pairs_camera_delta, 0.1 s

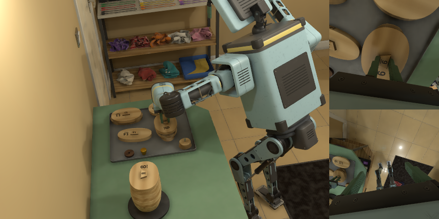R 307 -562 2208, 8 79 61, 79 -42 44, 110. L 3 59 2077, 7 79 61, 99 -15 8, 25. Base. Camera 1395, -8 -79 -61

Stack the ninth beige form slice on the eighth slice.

R: position x=+0 y=+0 z=+0 | L: position x=-8 y=-14 z=-25 rotation rx=-0.1 ry=-1.2 rz=-0.9 grip=-25 | base forward=+0 left=+0 turn_left=+0.0
